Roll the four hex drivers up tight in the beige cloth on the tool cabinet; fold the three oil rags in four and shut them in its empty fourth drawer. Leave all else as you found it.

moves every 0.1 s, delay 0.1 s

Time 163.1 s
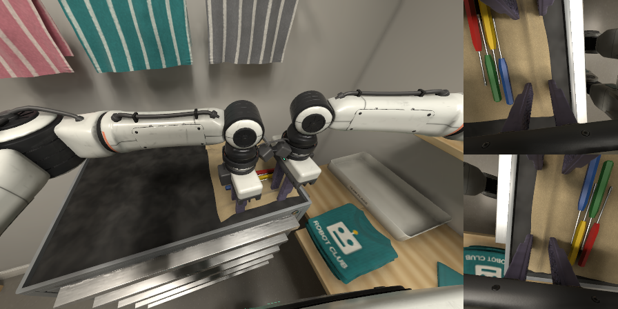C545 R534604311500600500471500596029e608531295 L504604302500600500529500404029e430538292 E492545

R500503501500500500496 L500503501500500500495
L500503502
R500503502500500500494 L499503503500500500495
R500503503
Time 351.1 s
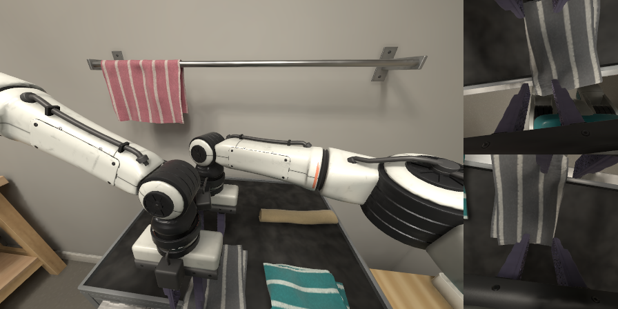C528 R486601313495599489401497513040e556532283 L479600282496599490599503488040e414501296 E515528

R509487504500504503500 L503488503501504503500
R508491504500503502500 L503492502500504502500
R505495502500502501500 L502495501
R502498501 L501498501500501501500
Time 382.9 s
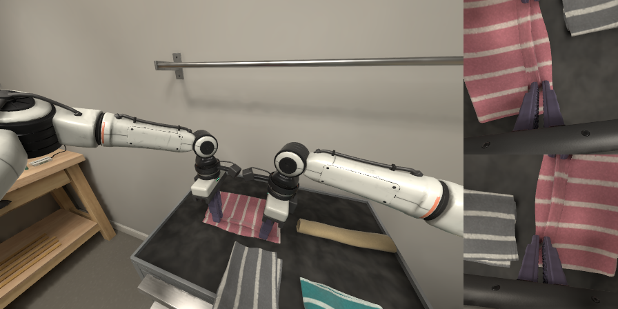C528 R523608323488599504533500595012e592544276 L488608337510599496467500406012e418518306 E515528

R498489493e503490498 L498489492
R498483495 L498483494
R498483497 L498484496
R499488498 L499489498
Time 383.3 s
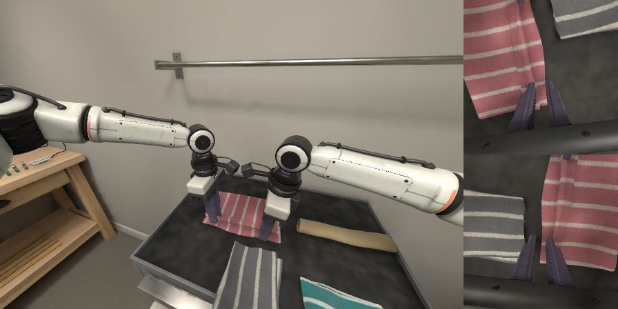C528 R522601321488599505533500594018e593539276 L487602334510599497467500405018e415516304 E515528

R500494499 L500494499
L501498500500500500503
hold
R499500500 L500500500
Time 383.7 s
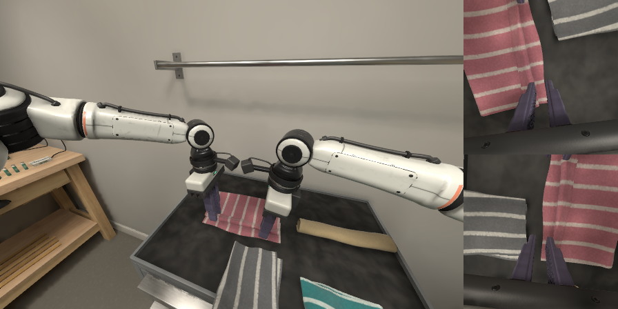C528 R522600320488599504533500594018e593538275 L487600334510599497467500405018e415515304 E515528

hold
hold
hold
R500499500500503501505 L501499503500503500500
R500498500500506501515 L501498507500506500513e506498502
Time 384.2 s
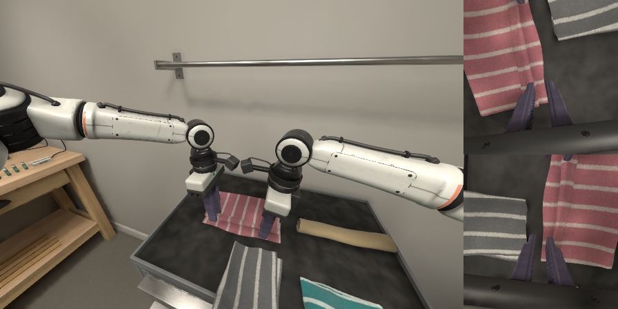C528 R522600320488599504533500594018e593538276 L487600334510599497467500405021e415515304 E515528

R500496501501510501500 L503496514500511501500
R500495501501515501514 L504494520501515501510
R500495502501517501500 L505494520501517501500
R499495502501517501510 L505495520501518501510
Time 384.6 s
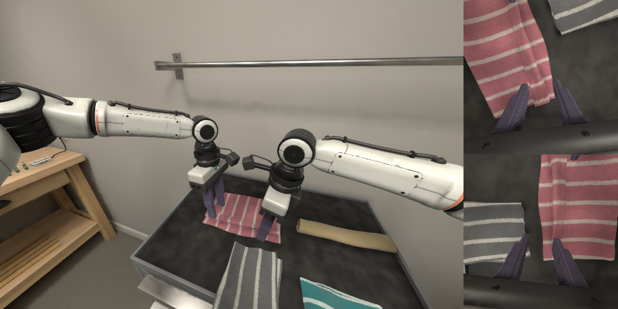C528 R522598321487599508550500587043e594538275 L488598341508600496450500413044e420517307 E515528

R499495501501517501500 L505496519501518501500
R499497501501517502510 L504497518501517501510
R498498502501517502500 L504498516501517501500
R498498502501517501510 L505498515502518501510e517502504
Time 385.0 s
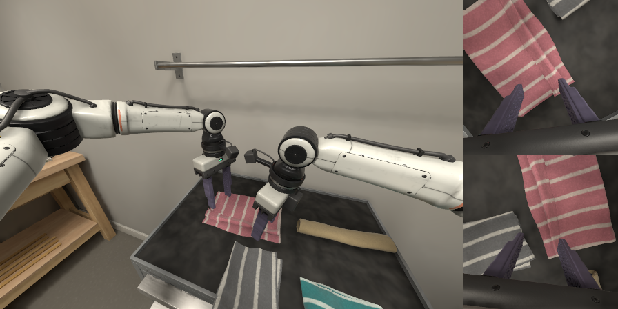C528 R521597321487598513571500571063e594537274 L490597349505600494429500430064e427520309 E515528

R497499502501516501500 L504499513502518501500e515501503
R497500502502516501508 L505500512501517501508e514504503
R496500505502517501500 L508502510501517501500e515505503
R495501508502517500508 L512503509502518500508
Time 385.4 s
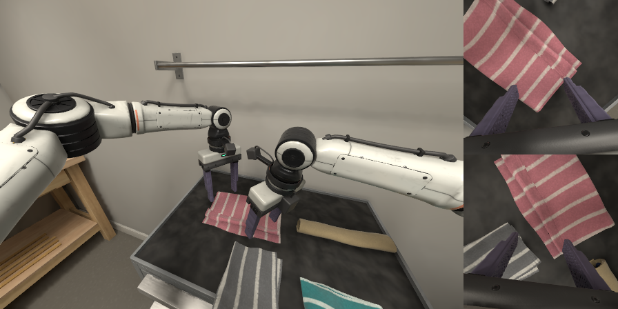C528 R520596322489598517585500553081e594536275 L492596354503600495414500449082e432521311 E515528

R493502511502517500500 L515504508502518500500
R491503514502517500508 L518505507502517500509
R490504516502517500500e480495508 L520506506501517500500
R489505517502517500508 L520506505501518500508
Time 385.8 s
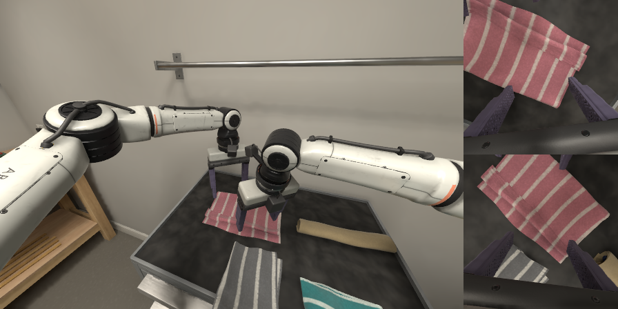C528 R517597328495597523597499526097e585534278 L500598358501600496403500477099e443525312 E515528

R489505518502517501500 L520508504502518500500
R489506517502516501508 L520508504502517500509
R489506516502516500500 L518508503501517500500
R490507514502517500508 L515508502501517500506
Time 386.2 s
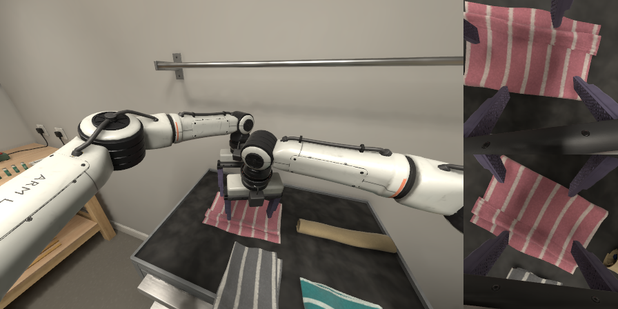C528 R512600335501597526600499500113e575535282 L509602359500600498400500504116e452529312 E515528

R492507511503517500500 L511509501502516499500e510503500
R494506508503516500500 L508508501502514499500
R496507504502512500500 L505509501501510500500
R497508502501507501500 L504510500500505500500
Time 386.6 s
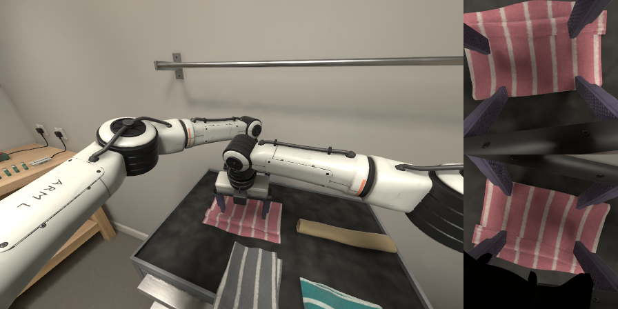C528 R509603340508596528597499475121e568536283 L513605360500600500404500527122e456531312 E515528

R498510501500505501500 L503511500500503500500
R498511501500504500500 L502510501500503500500
R498508500 L501508500500502500500
R500505500500501500500 L500507500500502500500
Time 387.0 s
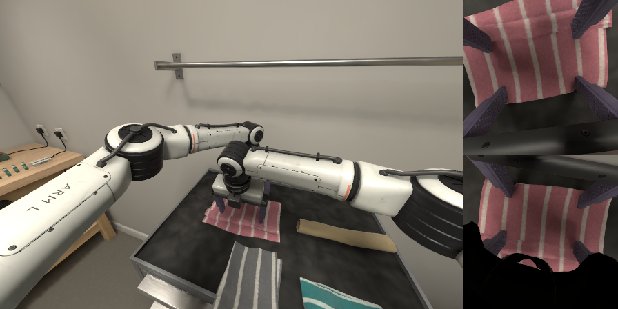C528 R508607340510596527595499468121e566538284 L514609360500600500405500532122e457533312 E515528

R500503500500501500500 L500503500
hold
R500502501
R500503500
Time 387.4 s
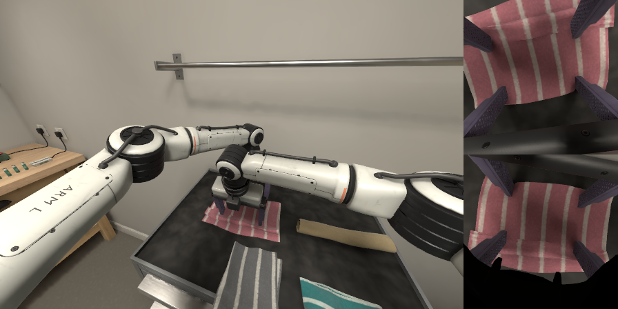C528 R508608340510596527594499467121e565539284 L514610360500600500406500534122e457534312 E515528

R500503500
hold
R500501499
R499501497
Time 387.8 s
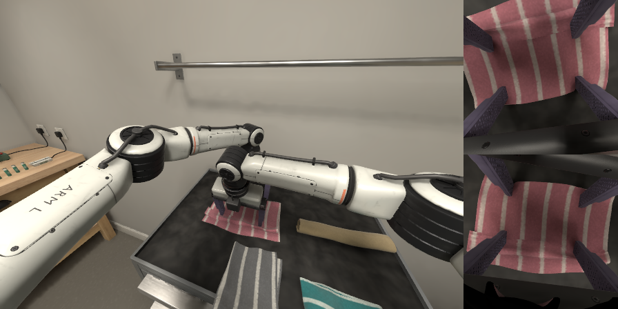C528 R508609340510596527594500467121e566540284 L514610360500600500406500533122e457534312 E515528

R498502494499500500500
R497502492
R497502491498500500500e501496499
R497502490
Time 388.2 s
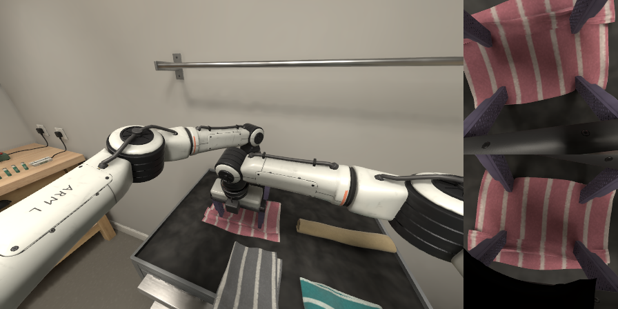C528 R507609338510596527594500467121e566540284 L514610360500600500406500533122e457534312 E515528

R497502490498500500500
R497502490
R497502490498499500500
R496502489498499500500
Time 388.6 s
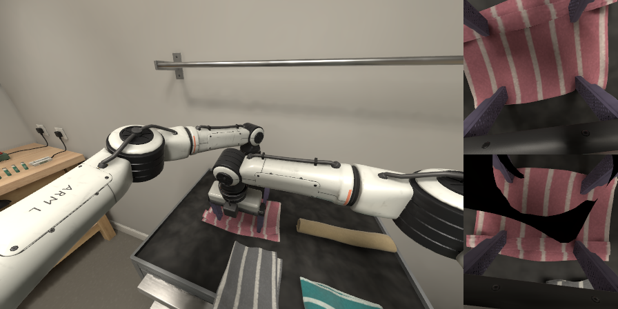C528 R505609333509596526594500467121e567538284 L514610360500600500406500533122e457534312 E515528

R496502490
R497502490498500500500
R497501490
R497501490
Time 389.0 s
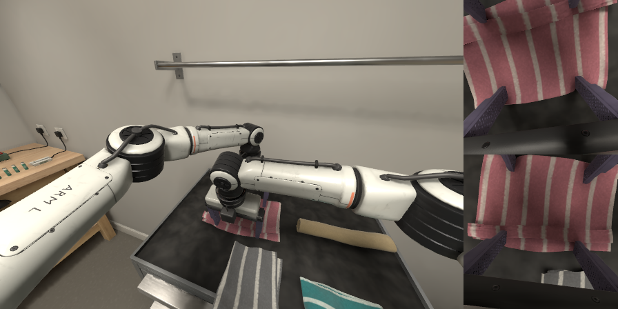C528 R504609329509597524594500467121e567538284 L514610360500600500406500533122e457534312 E515528

R497501493499499500500
R498500497
R500499499499500500500 L500502499
R500497500 L500501499
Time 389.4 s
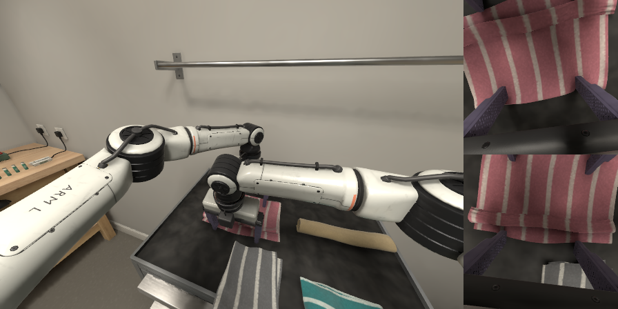C528 R503609326508597523595500467121e567539284 L514610360500600500406500534122e457534312 E515528

R501493501 L500498500
R501490501499500501500 L500495500
R502489502 L500493500
R501490501499500500500 L501493499
